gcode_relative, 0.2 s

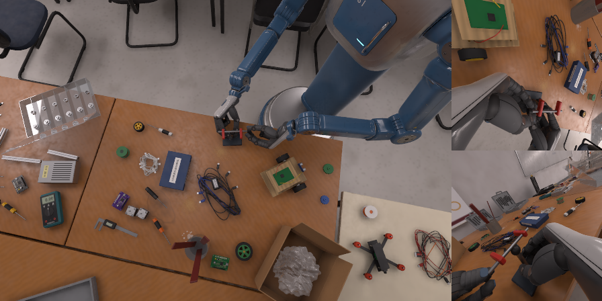R 635 -40 817, 20 84 -50, 97 -23 1, 7, tips 21 50 176, 33 77 178, 9 80 177, -15 61 80, -31 59 72. L 564 11 887, 51 -82 -24, -26 -42 87, 12, tips 22 -49 176, 34 -83 178, 9 -83 177, -14 -57 93, -30 -55 84. Camera 869 260 1977, -14 -21 -97, -83 55 0

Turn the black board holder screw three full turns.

T1 G91 G1 X0.0 Y0.0 Z0.0 A0.0 B0.0 C0.0 S0.0
T2 G91 G1 X-0.1 Y0.3 Z-0.2 A0.4 B-0.2 C0.0 S0.0
T2 M100 (thumb) 0.0 -1.0 -0.7
T2 M100 (index) -0.5 1.1 -0.5
T2 M100 (middle) 0.0 1.0 -0.6
T2 M100 (ring) 0.0 0.0 -1.1
T2 M100 (little) 0.0 -0.5 -1.5
